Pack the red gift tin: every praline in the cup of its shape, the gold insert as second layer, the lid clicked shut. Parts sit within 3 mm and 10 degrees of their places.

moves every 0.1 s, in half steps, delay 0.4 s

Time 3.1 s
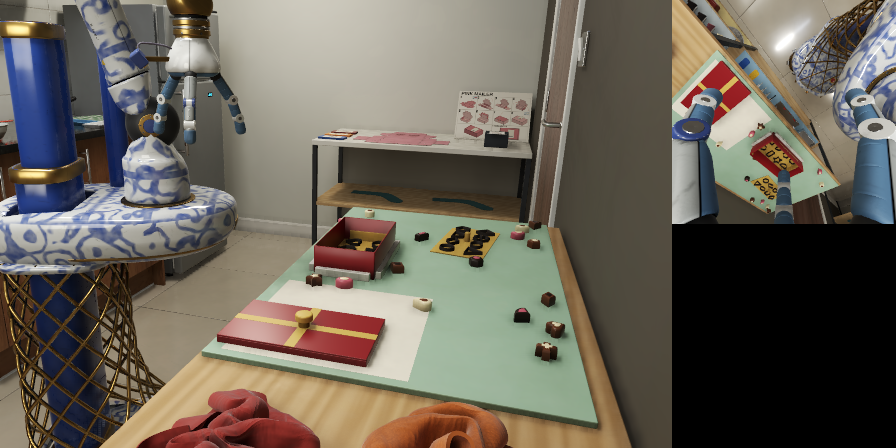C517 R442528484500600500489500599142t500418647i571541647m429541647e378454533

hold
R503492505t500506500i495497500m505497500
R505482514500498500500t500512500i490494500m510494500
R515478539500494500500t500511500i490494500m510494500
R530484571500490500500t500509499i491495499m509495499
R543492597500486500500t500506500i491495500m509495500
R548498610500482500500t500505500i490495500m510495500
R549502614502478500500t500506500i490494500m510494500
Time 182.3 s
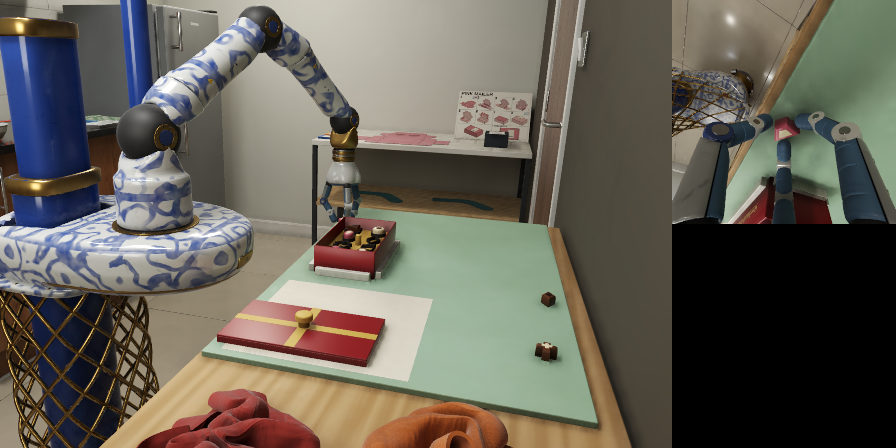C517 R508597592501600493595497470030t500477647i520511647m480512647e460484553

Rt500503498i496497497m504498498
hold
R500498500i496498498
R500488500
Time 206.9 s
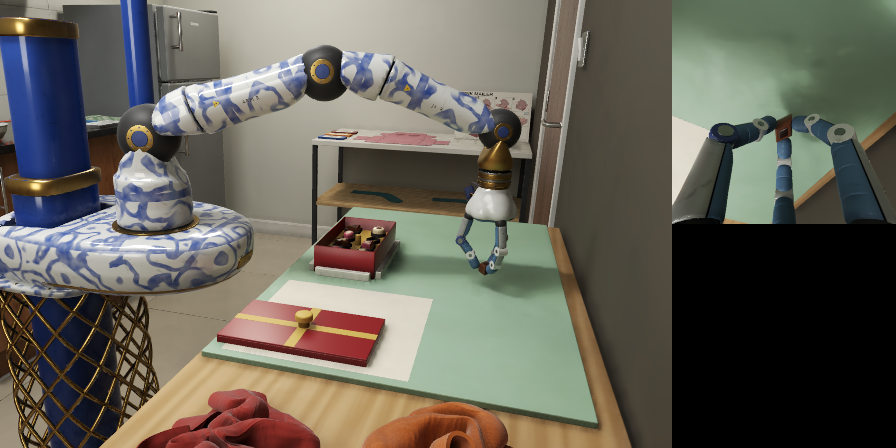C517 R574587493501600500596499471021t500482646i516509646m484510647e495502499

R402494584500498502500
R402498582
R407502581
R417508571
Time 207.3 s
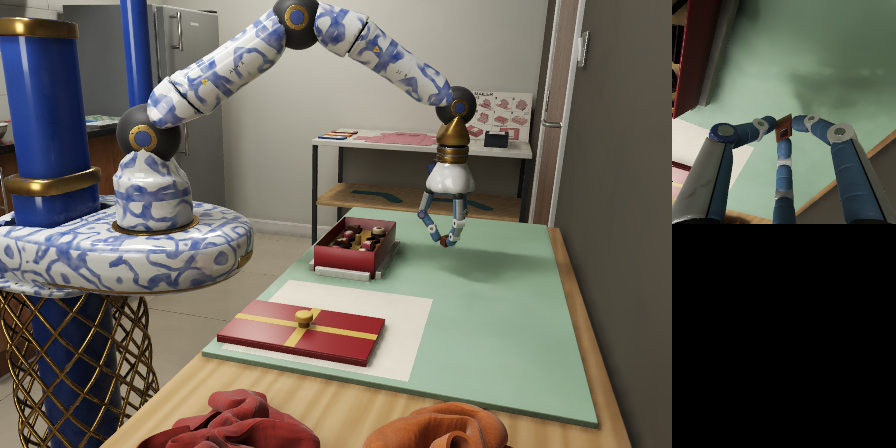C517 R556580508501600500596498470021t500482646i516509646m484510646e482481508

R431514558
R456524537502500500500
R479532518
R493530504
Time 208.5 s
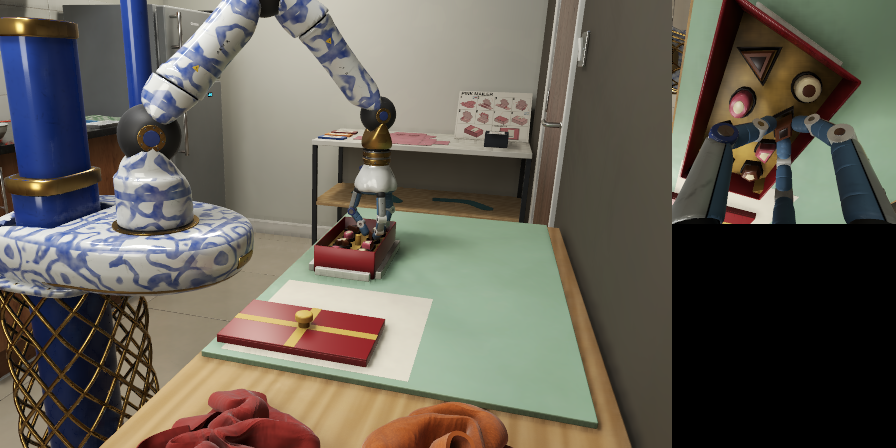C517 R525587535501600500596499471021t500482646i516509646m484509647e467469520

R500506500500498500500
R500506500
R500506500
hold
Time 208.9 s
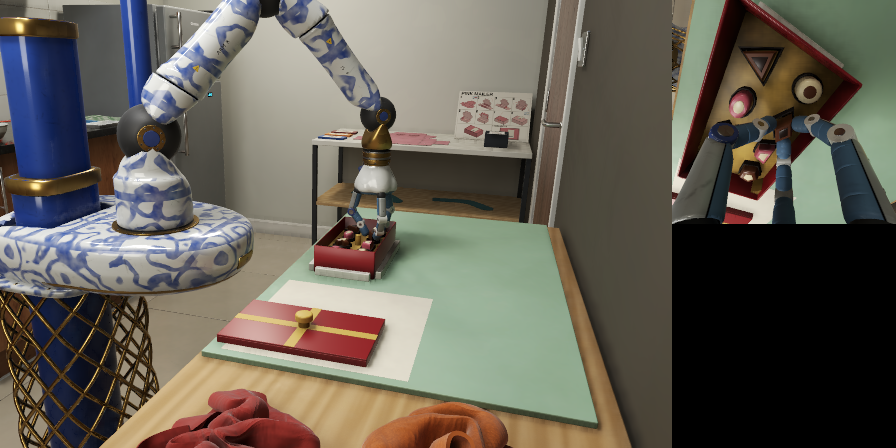C517 R525588535501600500596499474021t500482646i516509646m483509647e467469520

hold
Rt500502500i499498499m502498499
Rt500501500i500499500m501500500
Rt500499500i501500500m499500500
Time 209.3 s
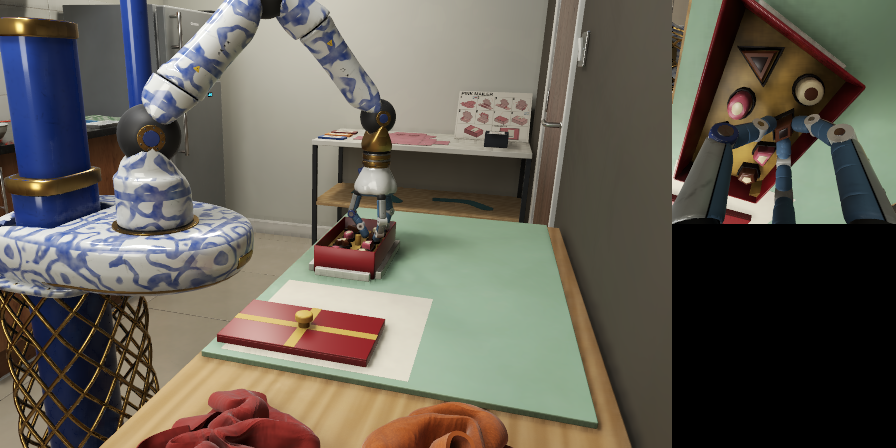C517 R525589535501600500597499474021t500482646i516509646m484509646e468469520

Ri501501500m499501500
Rt500498499i502502500m498501500
Rt500497500i502502500m498501500
Rt500496500i504502500m496502500
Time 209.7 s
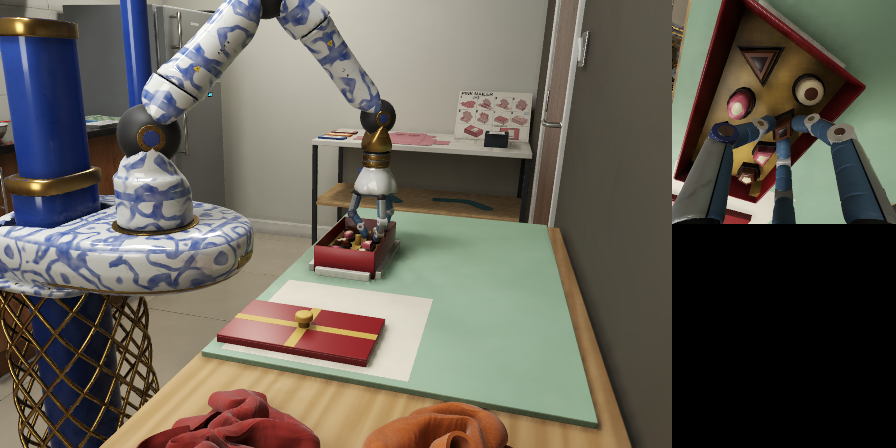C517 R525589535501600500597499474021t500481647i516509646m484509646e468469520

hold
Rt500498500i503501500
hold
R500496500t500499500
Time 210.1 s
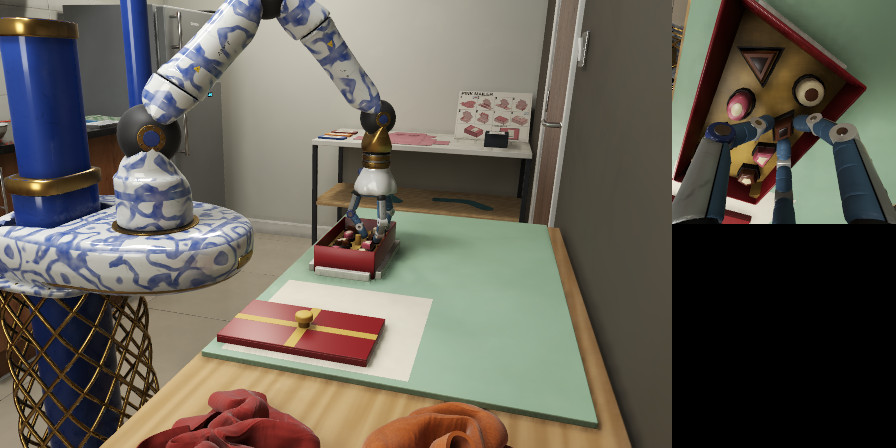C517 R525589535501600500597499474026t500478646i518511646m481511647e468469520

R500484500
R500470498
R497460487
R492458473
R485470459
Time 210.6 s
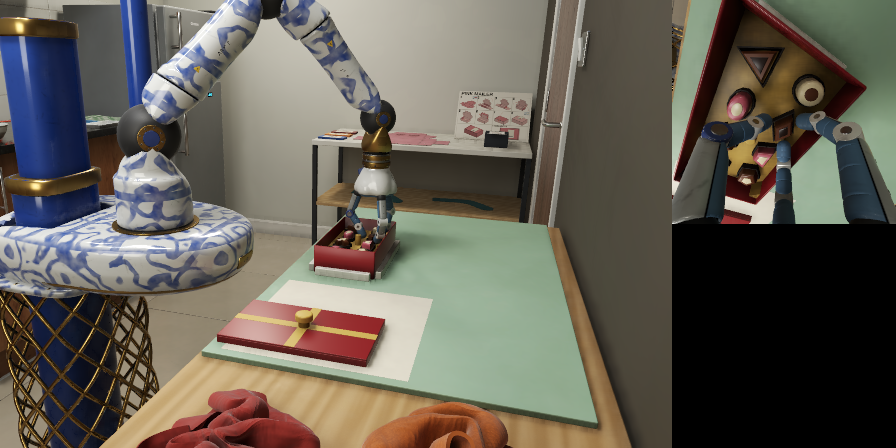C517 R525589535501600500597499474033t500476646i521512646m479512646e468469520

R482488453
R486504464
R491512479
hold
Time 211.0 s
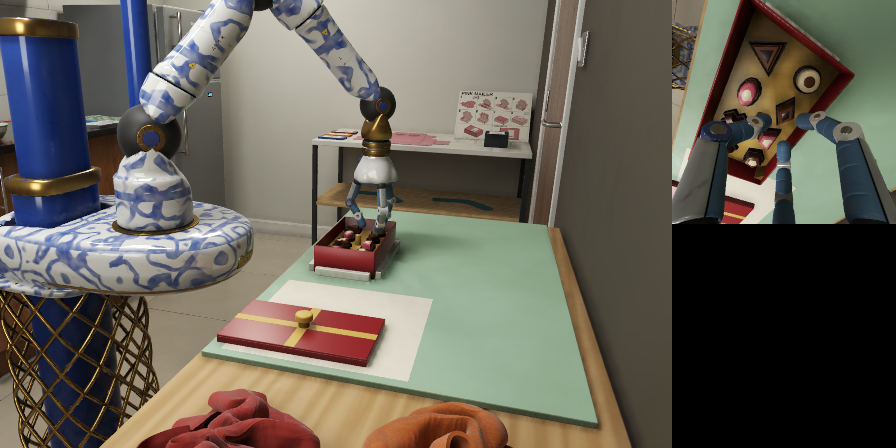C517 R524581532501600500597499474033t500475646i521512646m479512646e463465517

hold
R500500500
hold
R500498498t500499500m499501500
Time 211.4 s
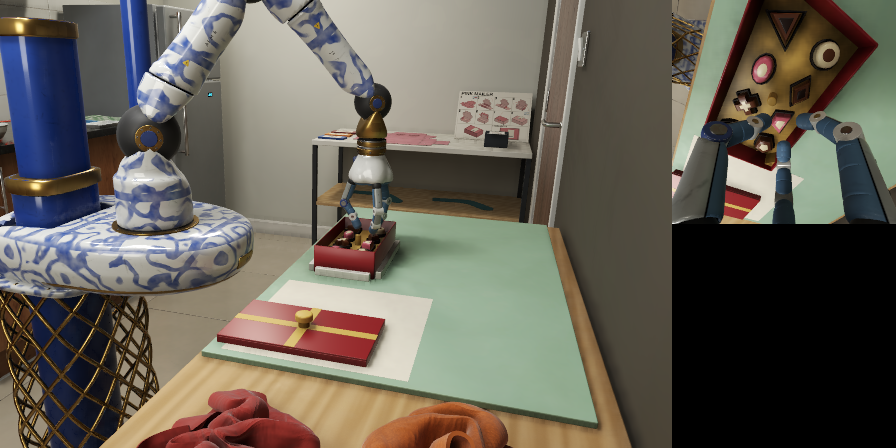C517 R521581525501600500597499474033t500475646i521512646m479512646e461463513

R498486491
R492476480500502500500
R480476446500508500500
R469482415500512500500
R462488392500518500500
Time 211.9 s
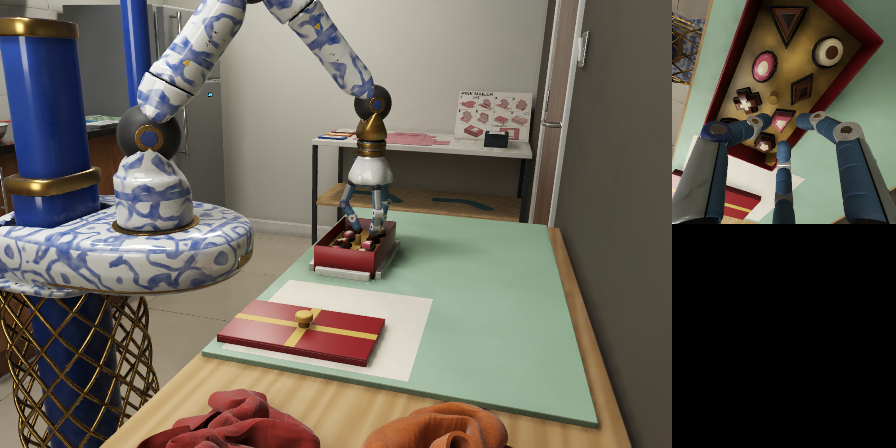C517 R521581524501600500597499474034t500475646i521512646m478512647e462463513

R457494385500522502500
R456498383500522502500
R458500383500522502500
R458502383500524502500
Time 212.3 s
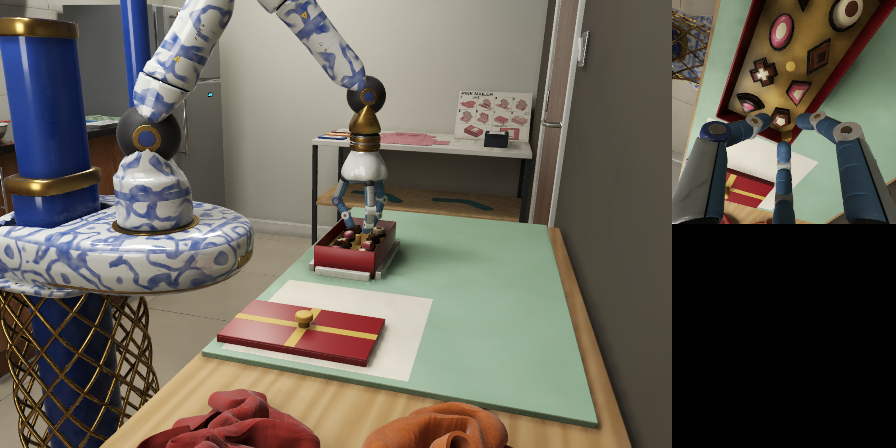C517 R517577513501600500595499470034t500474647i521512646m478513647e456459508

R458504383498524501500
R456506383498524500500
R457508385498524500500e505504468
R459514387498524501500e514510466
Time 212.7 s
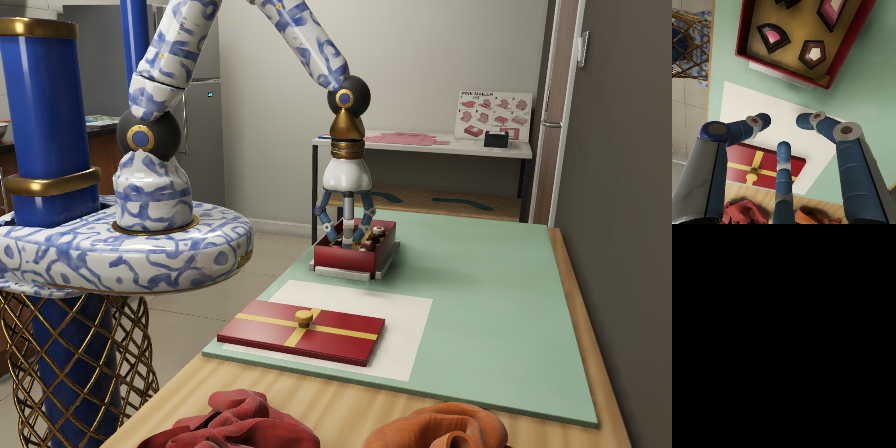C517 R507576485501600501588500453034t500474647i521512646m478513647e451456500

R462520392498522501500e520516460
R468532410500518502500e526520459
R476540437500514500500
R487538466498508500500
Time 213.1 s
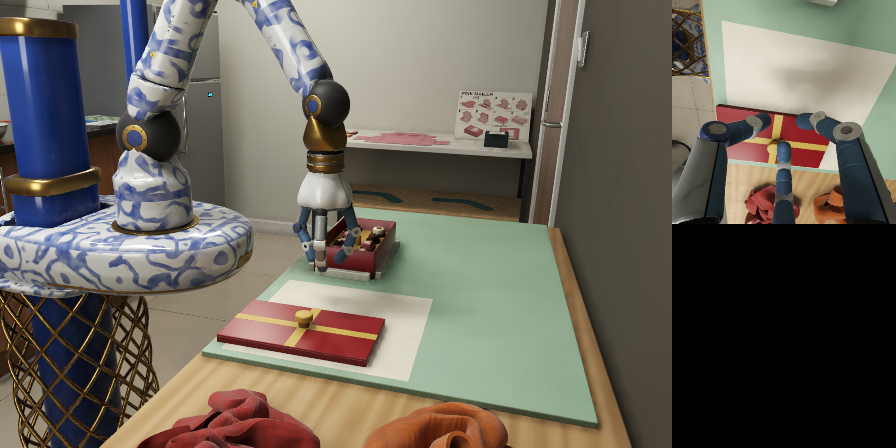C517 R499577463501600500580499439034t500474647i521512646m478513647e450456492

R497528487
R500516500
hold
hold
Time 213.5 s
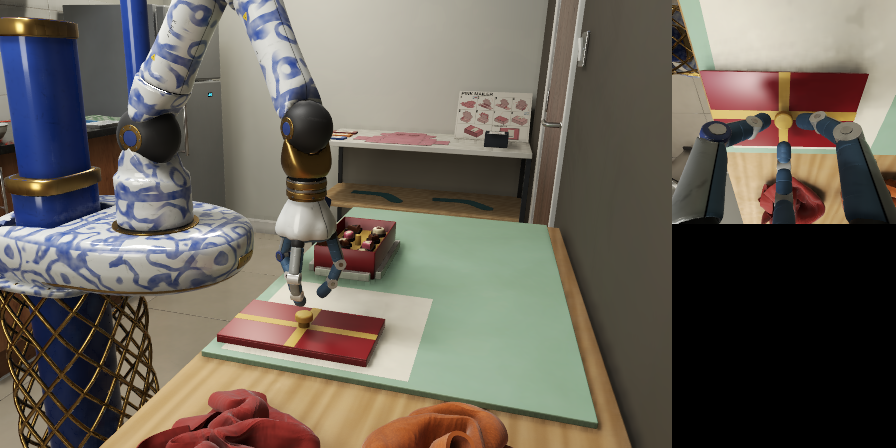C517 R492585443501600501570500428035t500474647i521512646m478513647e455460483

hold
R500504500500502500500
R500512500
R500520500
R500522500
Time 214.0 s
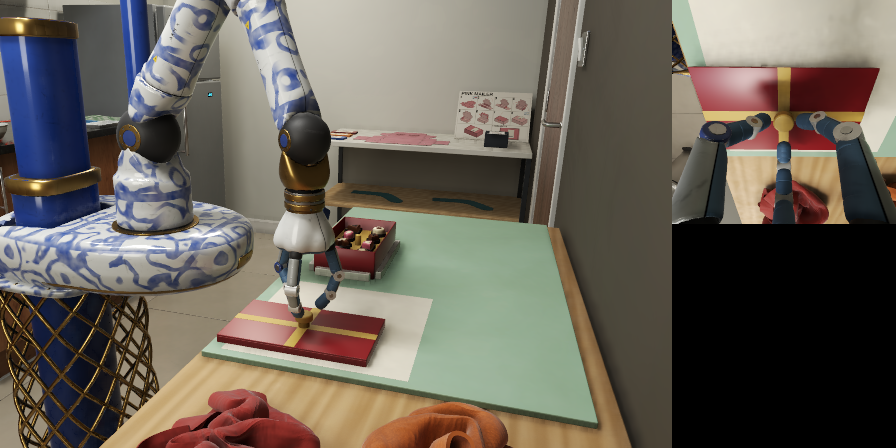C517 R491588442501600500570499428035t500474647i521512646m478513647e458462481

R498522500
R500518500
R500510500
hold
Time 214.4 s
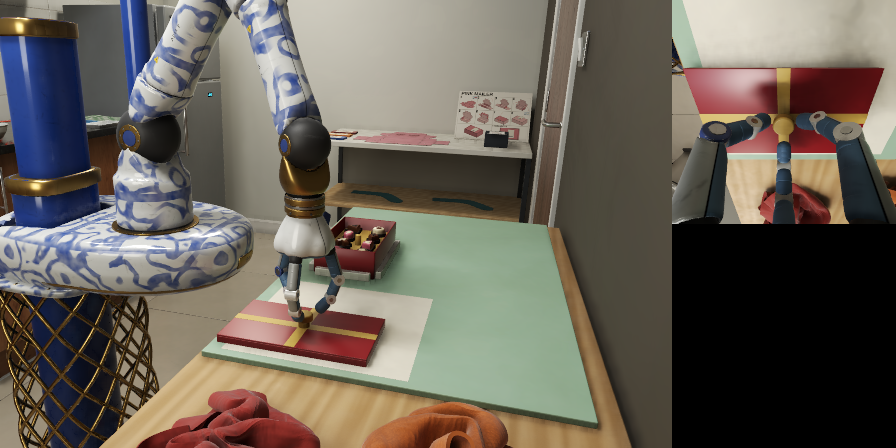C517 R492590442501600500569499428035t500474647i521512646m478513647e459463480

hold
R500500500
Rt500503500i498499500m502499500
Rt500505500i496498500m504498500
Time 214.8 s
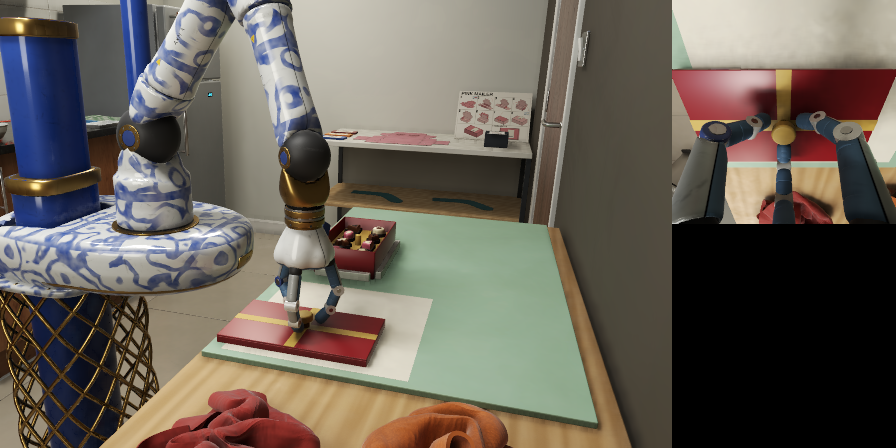C517 R491594442501600500569499428035t500474647i521512646m478513647e461465478

hold
Rt500505500i496498500m504498500
Rt500505500i496498500m504497500
Rt500501500i500500501m504497500
Rt500503498i496497498m504497498
Rt500508496i489493494m510494494
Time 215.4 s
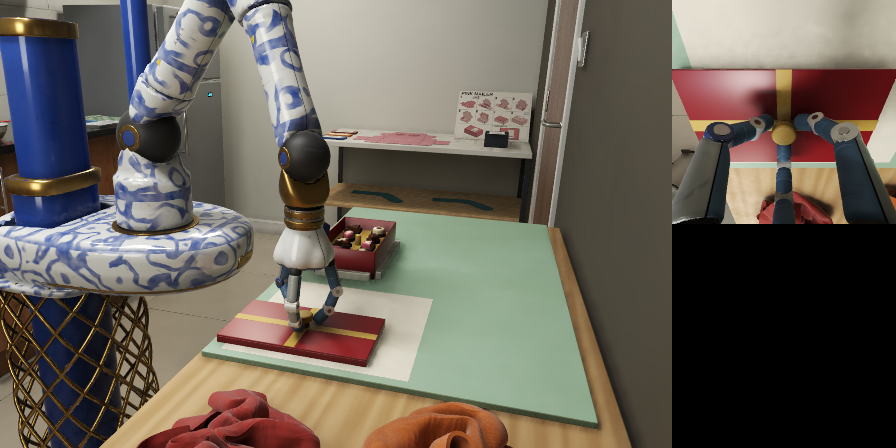C517 R491594442501600500569499428028t500478647i519511646m480511647e461465478

R500498500t500510495i487493493m511494493
R500488500t500509496i489494494m511494494
R500476500
R501456504500498500500i489493494
R504436509500494500500t500509496
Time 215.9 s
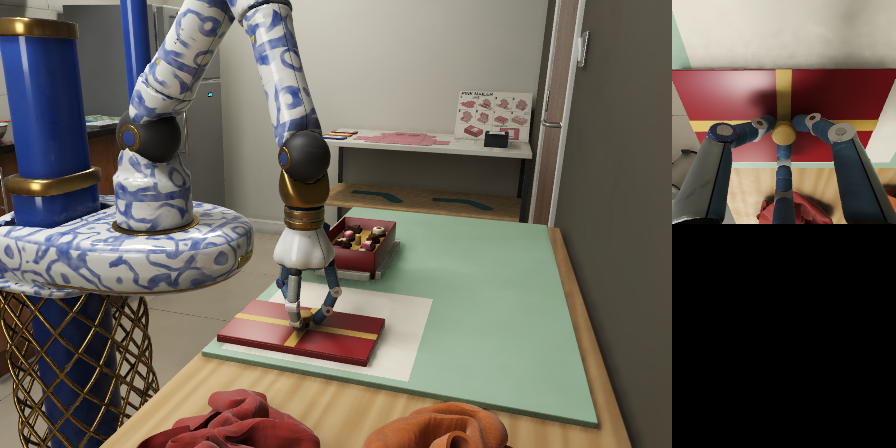C517 R491594442501600500569499428023t500480646i517510646m483510646e461465478

R512428529500486500500t500510495i487492493m512493494
R521430552500478500500t500512495i485492492m514492493
R526446572501468502500i485491492m515492493
R529462585501460502500
